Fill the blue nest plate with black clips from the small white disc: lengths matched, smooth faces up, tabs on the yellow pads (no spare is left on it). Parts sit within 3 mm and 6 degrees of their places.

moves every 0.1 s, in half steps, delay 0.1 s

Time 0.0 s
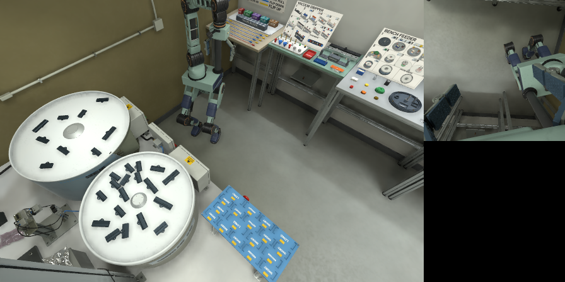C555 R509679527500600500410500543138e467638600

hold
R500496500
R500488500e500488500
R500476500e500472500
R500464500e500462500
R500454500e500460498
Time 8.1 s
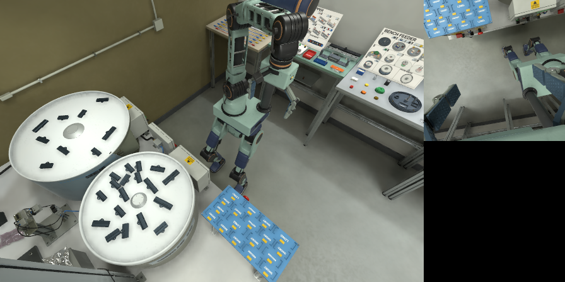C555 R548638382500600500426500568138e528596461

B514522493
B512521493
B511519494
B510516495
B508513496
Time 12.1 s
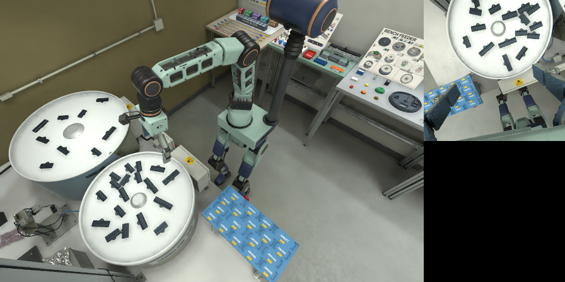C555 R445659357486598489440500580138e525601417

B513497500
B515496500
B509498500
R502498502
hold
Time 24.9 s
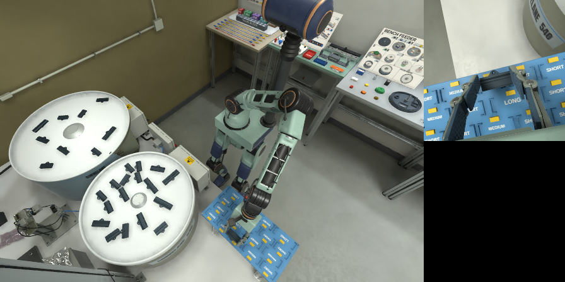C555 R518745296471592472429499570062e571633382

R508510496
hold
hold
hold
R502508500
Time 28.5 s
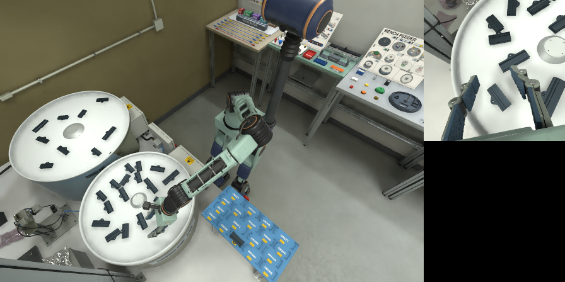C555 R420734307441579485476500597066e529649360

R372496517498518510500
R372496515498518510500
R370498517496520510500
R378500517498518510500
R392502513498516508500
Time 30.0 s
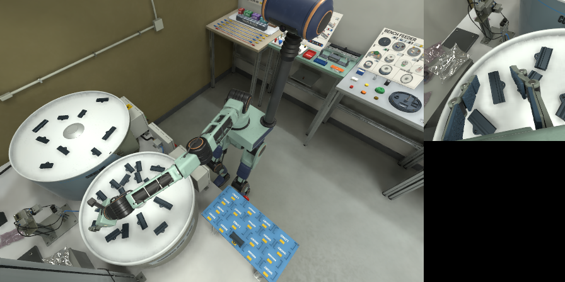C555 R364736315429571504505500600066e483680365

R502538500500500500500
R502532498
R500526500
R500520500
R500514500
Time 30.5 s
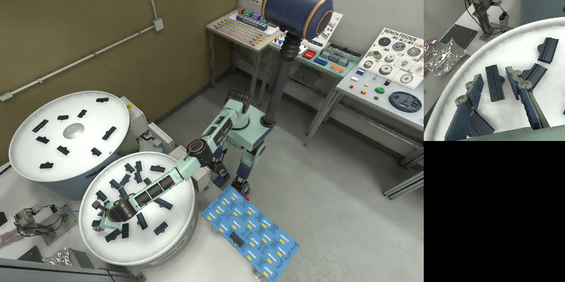C555 R365744314429571504505500600049e483684365

R500510500
hold
R500502500
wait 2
R500500500500500500483
hold
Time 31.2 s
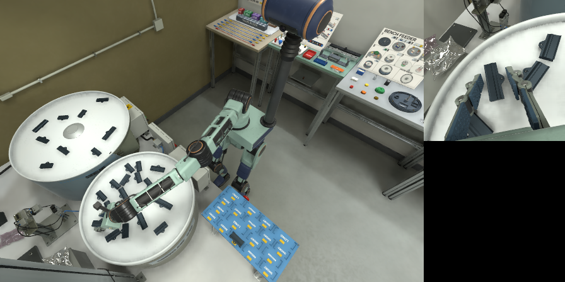C555 R365747314429571503505500600049e483686365

hold
hold
hold
hold
R500498500500500500494
R500490500
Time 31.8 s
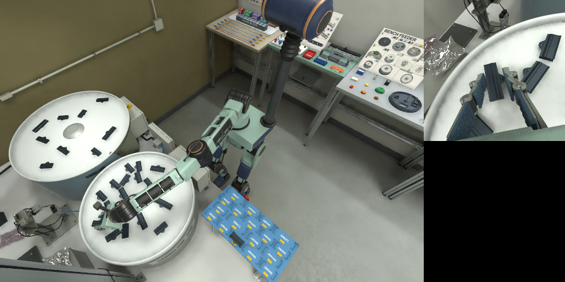C555 R365746314429571503505500600037e483686365

R502480500
R508468498500498500500
R516462496500494500500
R540466491502484500500e567446470
R564474486502474500500e593426468
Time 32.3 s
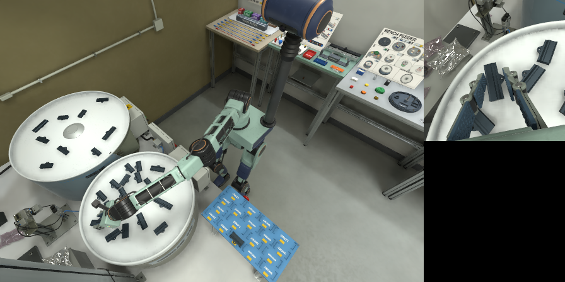C555 R369739313430571499498500600037e491677362

R590482482500466500500e600402480
R612486479500456498500e590376502
R625492477502450498500e563360532
R631498477504448498500
R631502475504448498500
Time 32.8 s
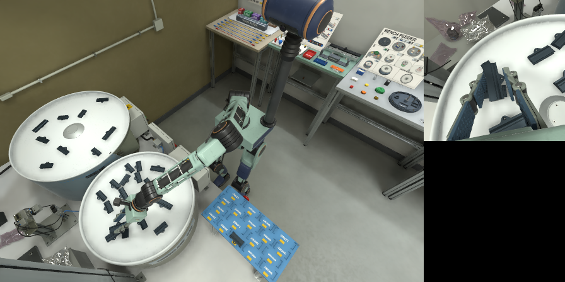C555 R395735308434570473463500593037e510651362

R629500473502446496500
R629500471500446496500
R629496471500444498500
R627498471500444498500
R625500471500446496500
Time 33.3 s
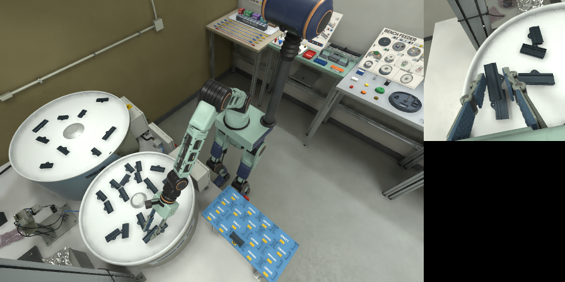C555 R431735300454570446423499564037e501624385

R627504473500446496500
R627506475500444498500
R627508475500444498500
R623508475500446496500
R625510475500446496500
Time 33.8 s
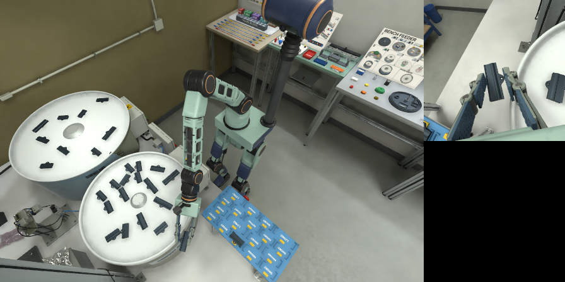C555 R466736293486571431402498518037e487621398

R625512477500448496500
R625514477500448498500
R623516477500446498500
R621518477500446498500
R621518477500448498500
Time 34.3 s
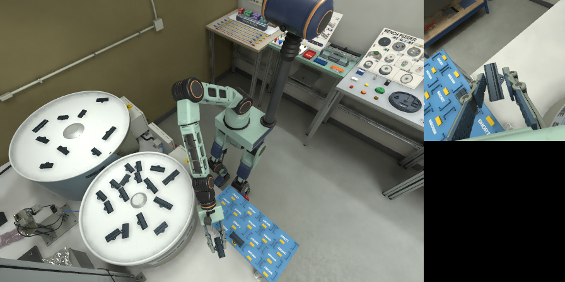C555 R502738286521571433405499469037e475630398

R616520479502452498500
R600520482502458498500
R578520486500466498500
R560520489500474498500
R544518493500482498500
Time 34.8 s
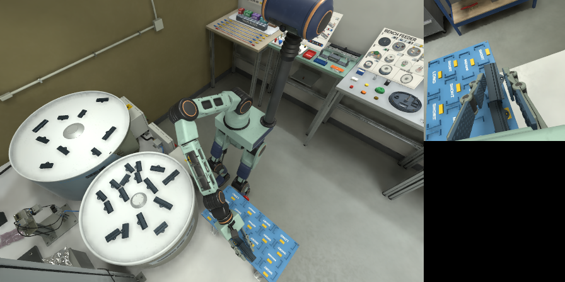C555 R529743281546571447424500435037e470647389

R528518495500490500500
R512512498500496500500
R504506500500498500500
hold
hold
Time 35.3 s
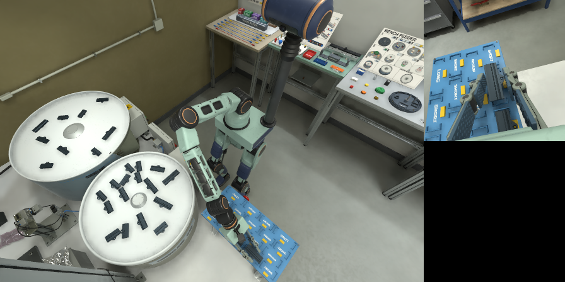C555 R534746280550571450429500429037e470653384

R496510500
R494520502498500500500
R496522502
R498518500
R500514500
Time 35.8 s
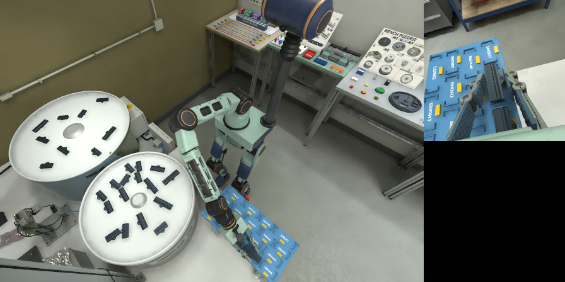C555 R533750280550571450429499429037e468656384

R500510500
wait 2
R500500500
hold
R500500500500500500515
R500500500500500500503
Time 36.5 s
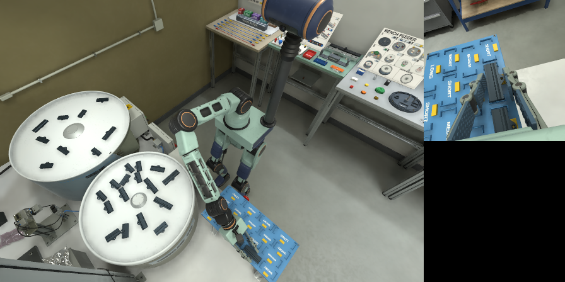C555 R533752280550571450429499429037e468657384

R500498500
R500490500
R498480500500502500500
R492470502500504500500
R480466504502508502500
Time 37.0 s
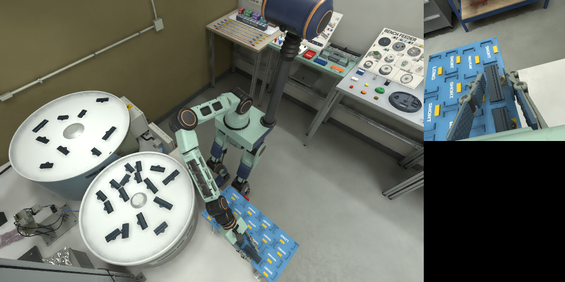C555 R533749280549571449429499430040e469655384

R452468511506520504500
R424474520510530506500
R397478527512542508500
R379482531514548510500
R373484531516552510500
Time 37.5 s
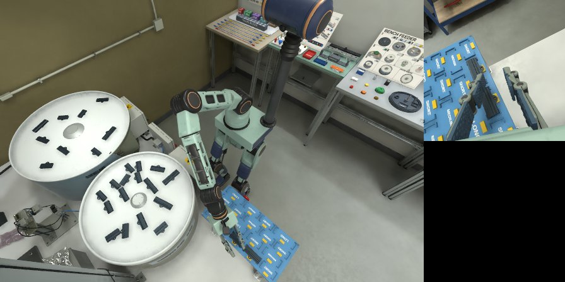C555 R514741285531577444413500451040e474638392

R371484531518552508500
R375486533518552504500
R373488533518552504500
R371490533520554504500
R371490531520554502500
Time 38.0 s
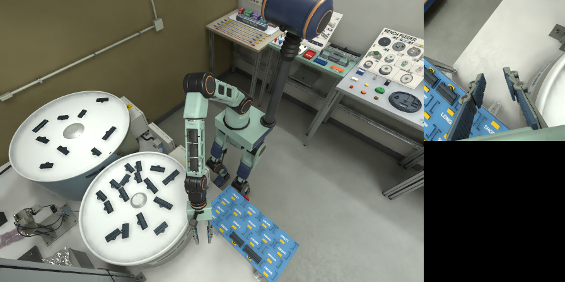C555 R480737294502586449400500497040e487622397

R371492533520554498500
R373492533518552496500
R375496533518552496500
R373496535518552496500
R373498535518552494500
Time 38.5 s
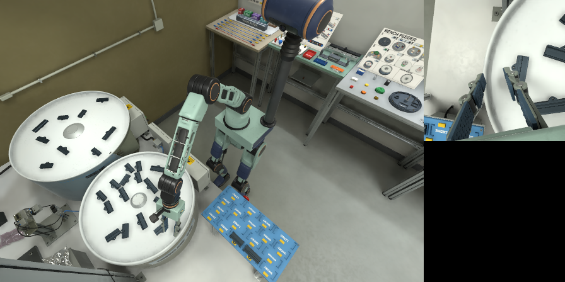C555 R445735304485594469411501546040e491622393

R377500533516552492500
R389504529512548492500
R407506524508538492500
R425506522506532494500
R442508515506524496500
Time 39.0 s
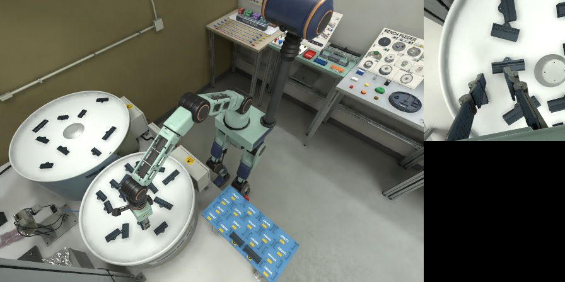C555 R416735312484598487438501578040e481637385

R462510509504516498500
R478512507502510498500
R490508504
hold
hold
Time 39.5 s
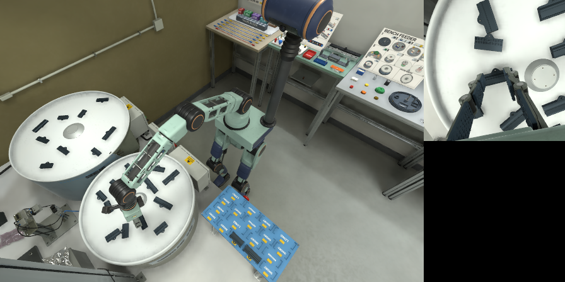C555 R408738314486599491447500585040e476646383

hold
R502508502500500500540
R504518504500500500540
R504524504500500500540
R506524506500500502540
R504522504500500502540
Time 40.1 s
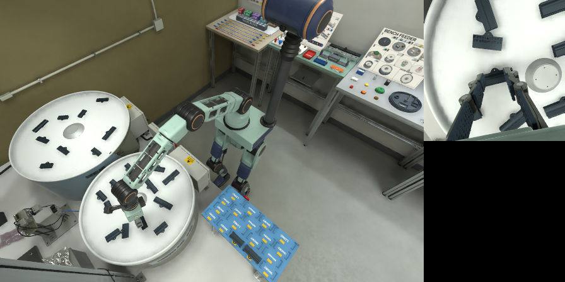C555 R409741315486599491447500585040e476646383

R502518502500500500540
R500518502500500500540
R500516500500500500533
R502514500
hold
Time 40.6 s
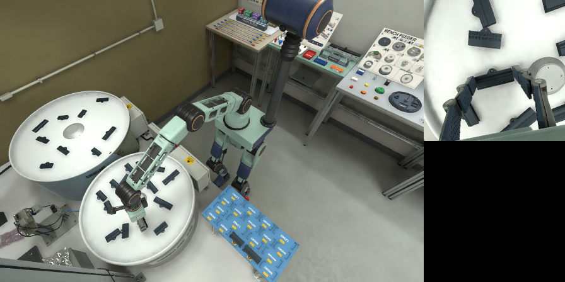C555 R409745315485598491447500585086e476647382

R500508500
R500506502
hold
hold
R500506502500500500482
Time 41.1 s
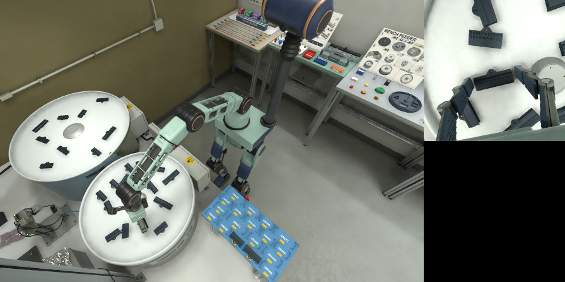C555 R410746315485598490447500585091e476647382

hold
R500506502502500500500
hold
hold
hold
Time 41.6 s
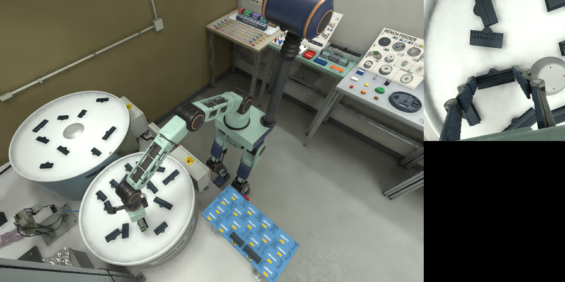C555 R410745315485598489447501585076e476647383

R498508504504500502497
R498498504
R502486502
R506470502
R526462499
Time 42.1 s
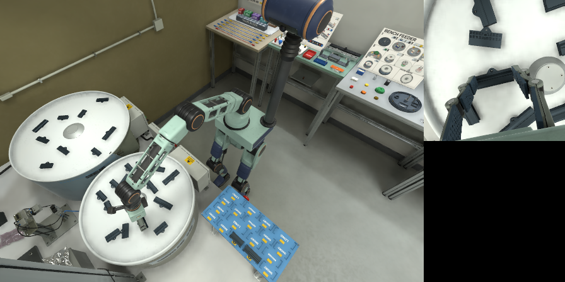C555 R410744315485598491447500585074e476646383

R552468499500498500500
R544482497
hold
hold
hold
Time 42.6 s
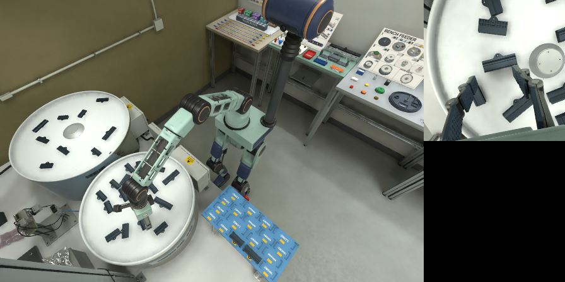C555 R418738315485598490446500584074e482638384

R502500500
hold
R500500500500500500517
R486510500
R470522499500502500500
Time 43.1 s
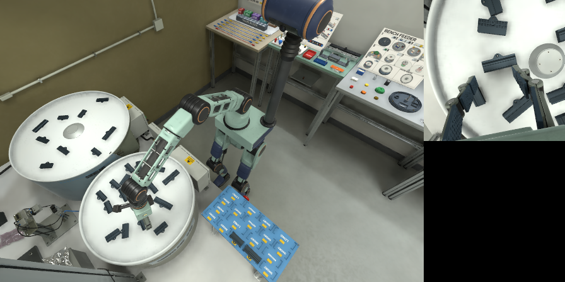C555 R417738315485598491446500584076e481639384

R464530499
R468530499
R482526500
R494520500
R500514500
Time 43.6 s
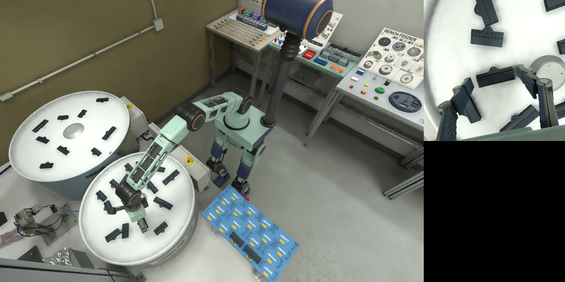C555 R410745315485599491447500585091e476646382

R500510500
hold
hold
hold
R500500500500502500484
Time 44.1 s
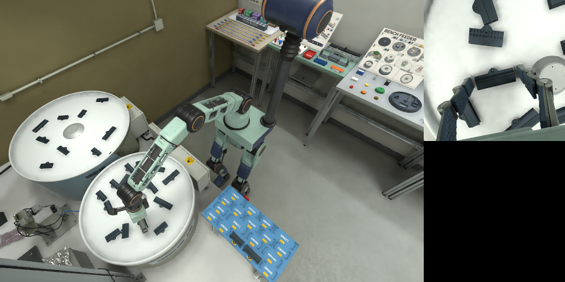C555 R410747315485598491447500585091e476647382

hold
hold
hold
hold
R500500500500498500494
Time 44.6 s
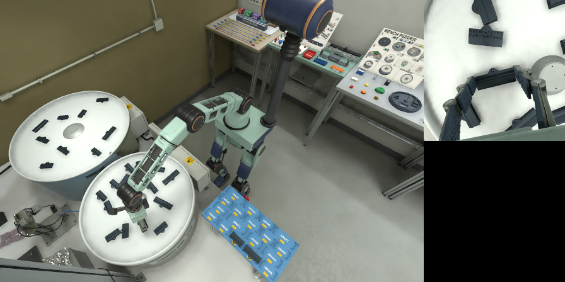C555 R410747315485598491448500585079e476647382

R500498500
R500490500
R502478500
R504466500
R518462500
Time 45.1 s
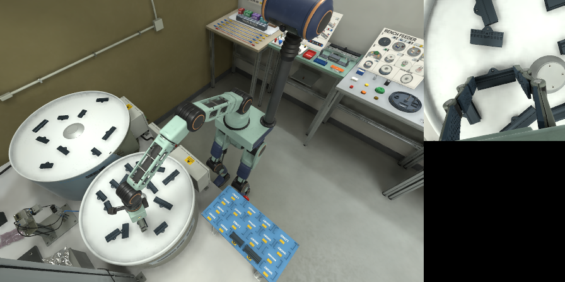C555 R411744315485598491447500585078e477646382

R546466499500498500500
R576474496500496500500
R600480496502496500500
R614486497502494498500
R620492497502494498500
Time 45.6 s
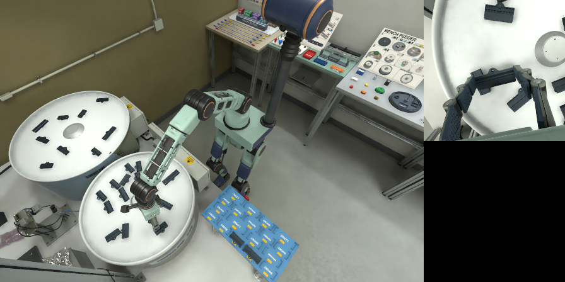C555 R429736314485598490445500583078e486633384

R618496497500494498500
R622498497500494498500
R620500499502494500500
R622502497502494500500
R620504495500494498500
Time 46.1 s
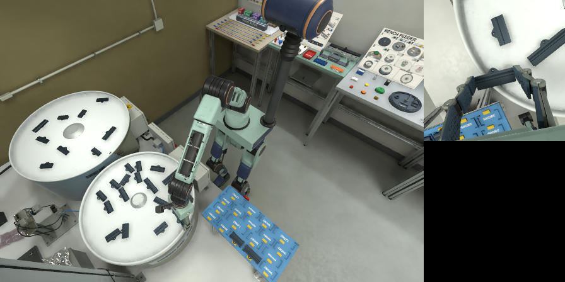C555 R461736313485598489440500580078e503621387

R620506497500494498500
R618506497502494498500
R618508497502494500500
R620510497500494500500
R618512497500494498500
